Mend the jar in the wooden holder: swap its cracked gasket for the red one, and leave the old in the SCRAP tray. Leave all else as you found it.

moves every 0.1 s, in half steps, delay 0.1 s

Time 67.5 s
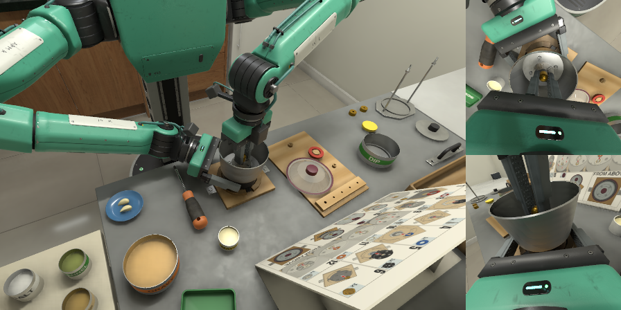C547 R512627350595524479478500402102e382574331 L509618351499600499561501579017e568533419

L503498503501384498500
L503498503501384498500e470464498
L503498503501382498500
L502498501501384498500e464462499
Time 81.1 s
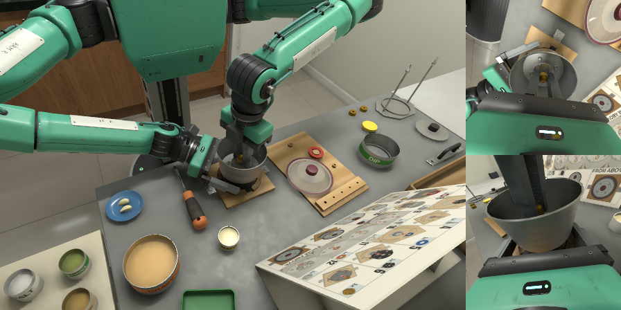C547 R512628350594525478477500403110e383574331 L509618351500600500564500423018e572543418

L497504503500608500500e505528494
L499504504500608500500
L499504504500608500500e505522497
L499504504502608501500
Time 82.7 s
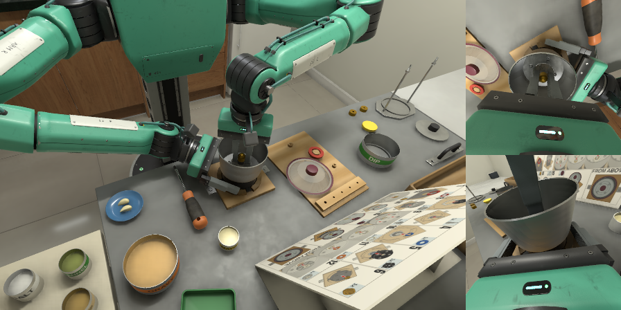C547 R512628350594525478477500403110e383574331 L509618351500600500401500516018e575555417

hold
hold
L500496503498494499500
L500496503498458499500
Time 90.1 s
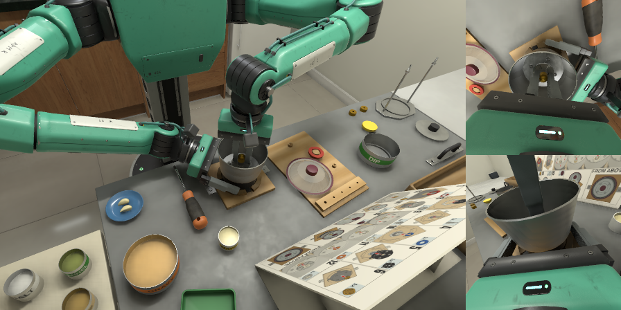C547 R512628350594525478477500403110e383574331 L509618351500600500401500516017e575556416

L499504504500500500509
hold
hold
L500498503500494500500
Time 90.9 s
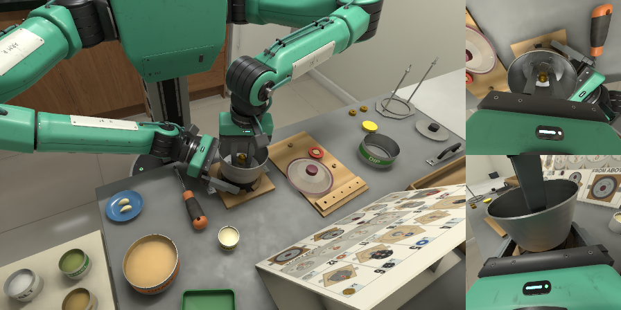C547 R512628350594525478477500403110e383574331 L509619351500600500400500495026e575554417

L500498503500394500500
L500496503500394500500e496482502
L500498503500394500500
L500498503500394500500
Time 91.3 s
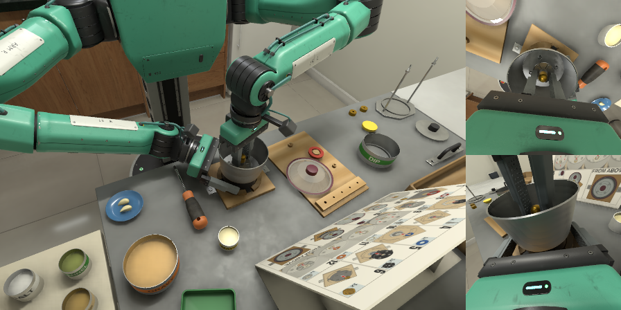C547 R512628350594525478477500403110e383574331 L509619351500600500439500421026e574551417

L500498503500394500500e496488499
L500496503500394500500
L499496502500392500500e493482499
L500498503500394500500
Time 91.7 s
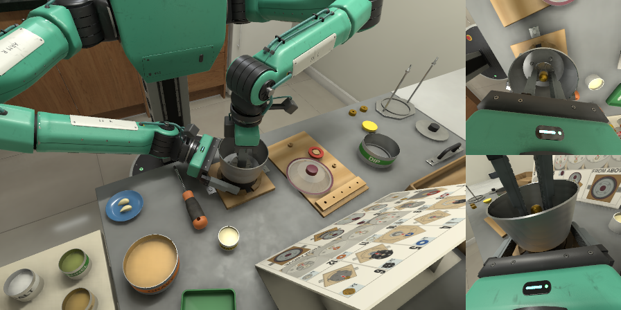C547 R512628350594525478477500403110e383574331 L509618351500600500513500401026e574548417

L502498501500394500500e492478501
L500498503500394500500
L500496503500394500500e490478499
L500498503500394500500
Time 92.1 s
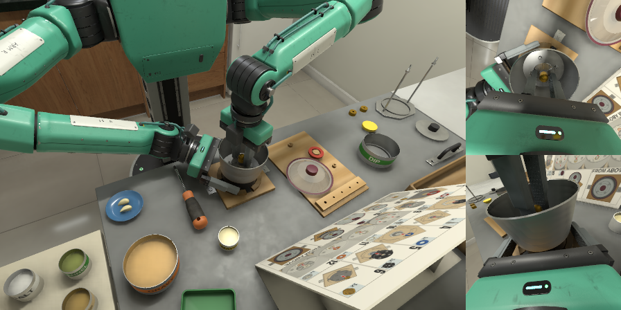C547 R512628350594525478477500403110e383574331 L509618351500600500579500438026e572543417

L500498503500394500500e490480499
L499498502500394500500
L499496502500394500500e487478500
L502496501499392502500
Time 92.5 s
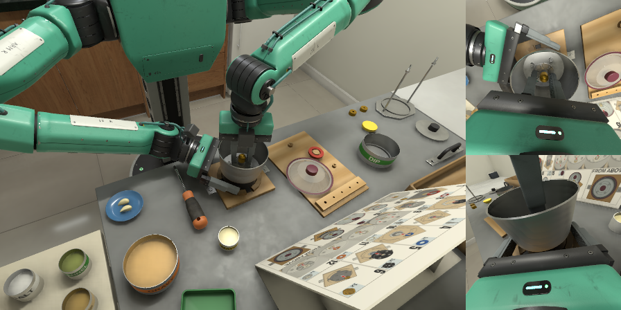C547 R512628350594525478477500403110e383574331 L509618351500600500599500511026e570539418

L500498503500394500500e486474501
L500498503500394500500
L500496503500394500500e482472500
L500496503500392500500
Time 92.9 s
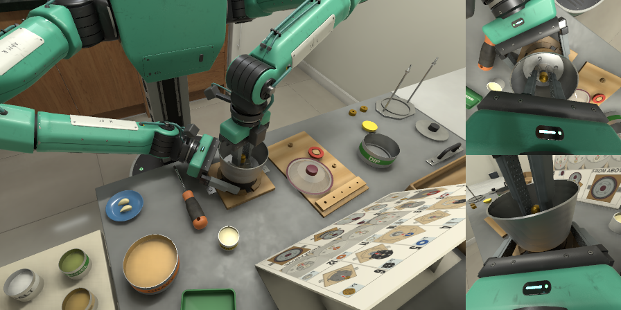C547 R512628350594525478477500403110e383574331 L509618351500600500563500578026e567533418

L500498503500392500500e477472499
L500498503500402500500
L500498503500438500500
hold
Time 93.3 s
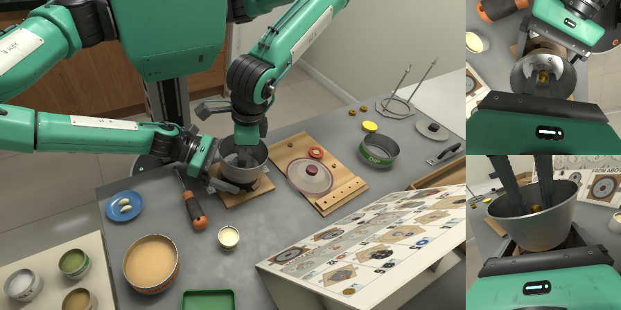C547 R512628350594525478477500403110e383574331 L509618351500600500500500600026e563526419

hold
hold
L500498503498500499495
hold
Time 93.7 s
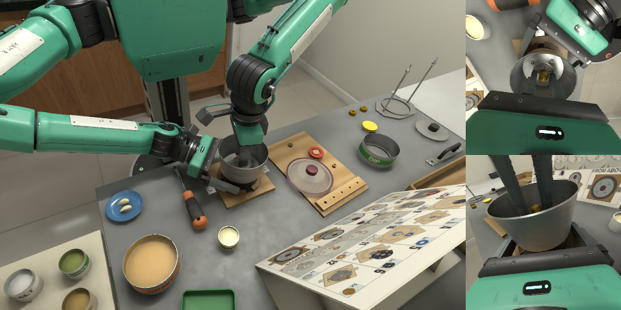C547 R512628350594525478477500403110e383574331 L509618351500600500482500598026e562526419

L499498502500500500495
hold
L500498503499500502495
hold
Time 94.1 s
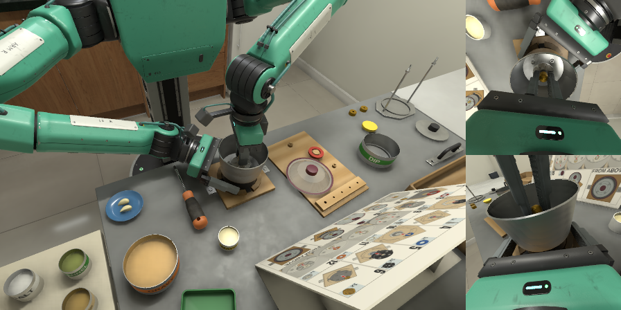C547 R512628350594525478477500403110e383574331 L509618351501600500481500598018e562526419

L499500502
L499504502
L497506503500524500500
L497506503500564500500e511524493
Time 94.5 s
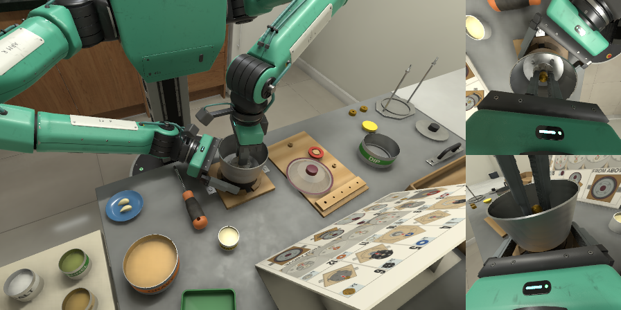C547 R512628350594525478477500403110e383574331 L509618351500600500481500598018e563526419

L499506502500594500500
L500504503500606500500e519538493
L500504503500608500500
L500504503500608500505e515534494
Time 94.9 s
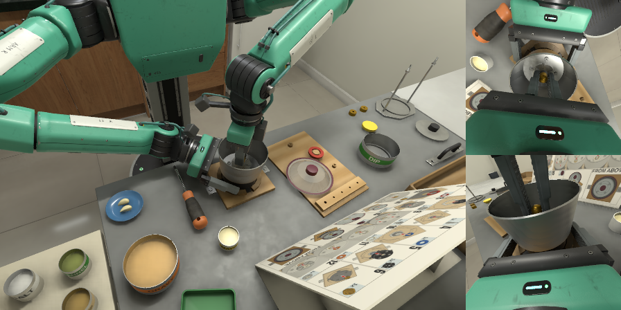C547 R512628350594525478477500403110e383574331 L508618351500600499539500592017e566531418

L500504503500608500500
L502504501500608500500e512530495
L502504501501608498500
L500504500500608500500
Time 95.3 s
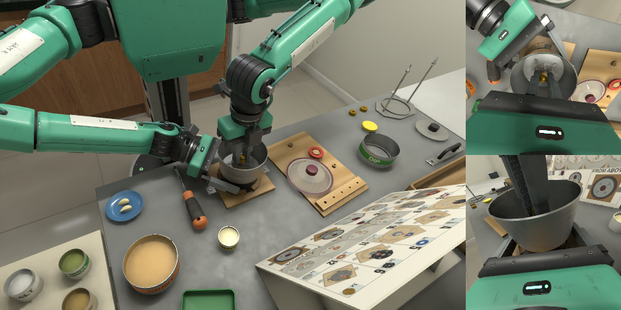C547 R512628350594525478477500403110e383574331 L508618352500600500592500538017e569536418

L499504502500608500500e511534493
L499504502500608500500
L499504502500608500500e507526495
L500504503500608500500
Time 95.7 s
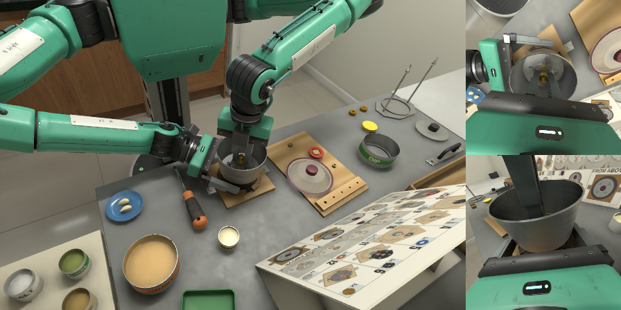C547 R512628350594525478477500403110e383574331 L509618351500600500593500463017e572542417

L500504503500608500500e507528495
L497504503500608500500
L497504503502608501500e504524495
L497504503502608501500
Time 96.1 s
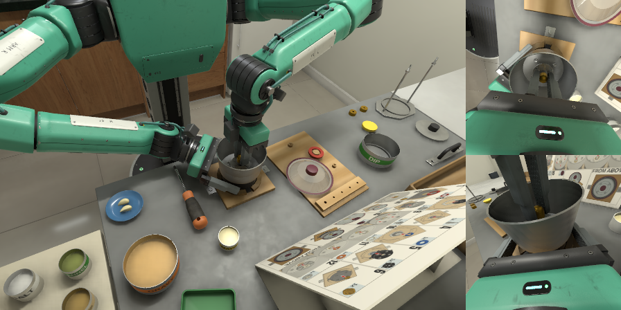C547 R512628350594525478477500403110e383574331 L509618351500600500548500413017e573547417

L499504504500608500500e504522495
L499504504500608500500
L499504504500608500500e504520498
L499504504500610500500
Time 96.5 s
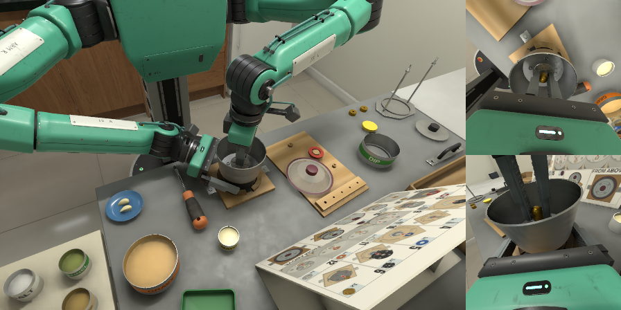C547 R512628350594525478477500403110e383574331 L509618351500600500464500407017e574550417

L499504504501608498500
L499504504501608498500e503518497
L499504504503608500500
L500504506502608501500e501518496
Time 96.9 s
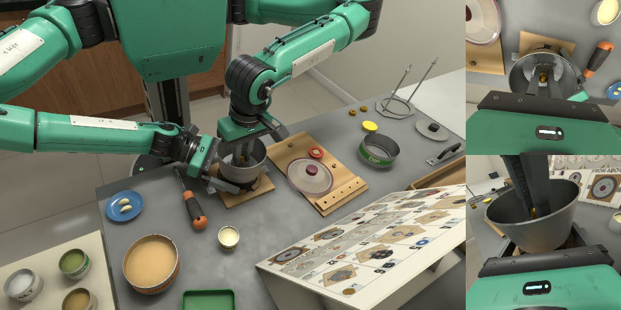C547 R512628350594525478477500403110e383574331 L508618351500600500413500451017e575553416

L502504504500584500500
L502504504500544500500
hold
hold
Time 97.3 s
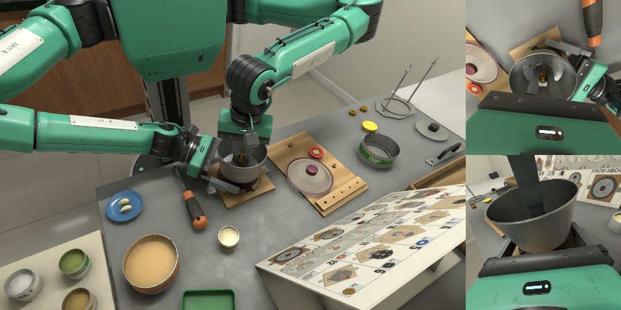C547 R512628350594525478477500403110e383574331 L508618351500600499401500514017e575556416

L500504506501500498510
L500504506501500498509
hold
hold
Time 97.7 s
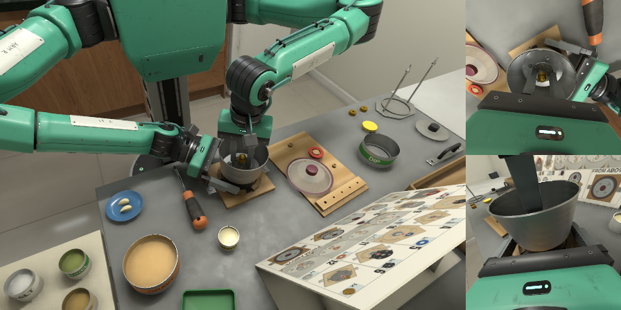C547 R512628350594525478477500403110e383574331 L508619351500600500401500516027e575556416

L500498503500494500500
L500498503500458500500
L502498501500418500500e496490499
L500498500500398500500
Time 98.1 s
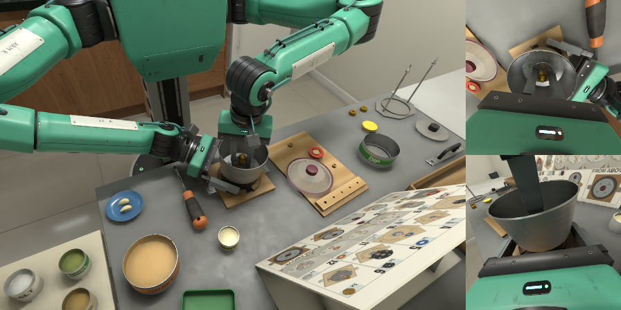C547 R512628350594525478477500403110e383574331 L508619352500600500401500511026e575556416

L499496502500394500500e496488499
L500498503500394500500
L500498503500394500500e494486498
L500498503500394500500
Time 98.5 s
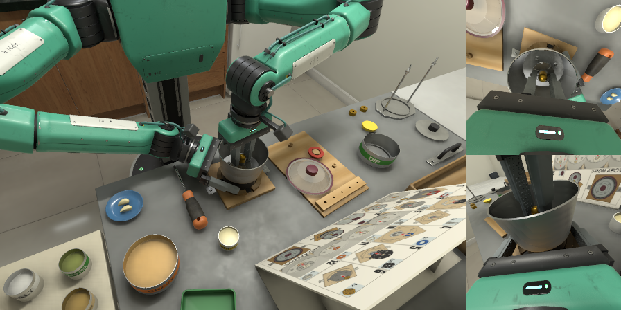C547 R512628350594525478477500403110e383574331 L509619351500600500425500434026e575553417

L499496502500394500500e493482499
L500498503500392500500
L500496503500392500500
L500498503500394500500e493484499
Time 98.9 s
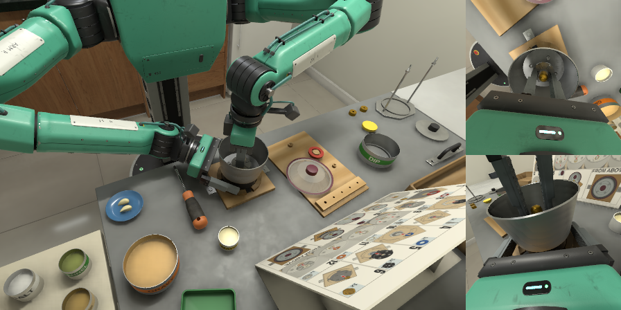C547 R512628350594525478477500403110e383574331 L508619351500600500493500400026e574549417

L500498503500394500500
L500496503500394500500e491482498
L500498503500394500500
L502498501500394500500e490478499
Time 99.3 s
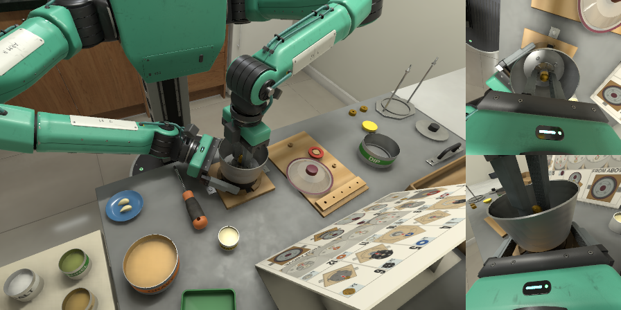C547 R512628350594525478477500403110e383574331 L509619352500600500565500424026e573545417

L500498503500394500500
L500496503500394500500e487476500
L499498502500394500500
L499498502500394500500
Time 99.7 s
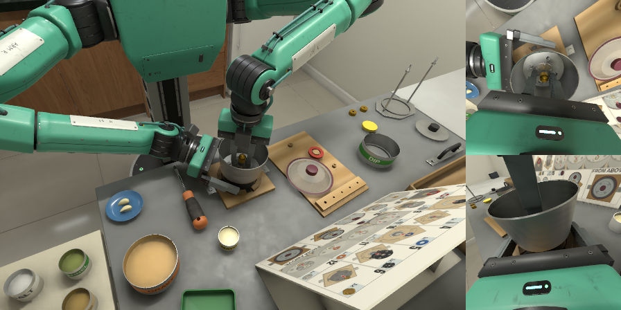C547 R512628350594525478477500403110e383574331 L509619352500600500598500482026e571540418

L500498503499394502500e487478500
L500498503499394502500
L500496503500394500500e484474500
L500498503500392500500
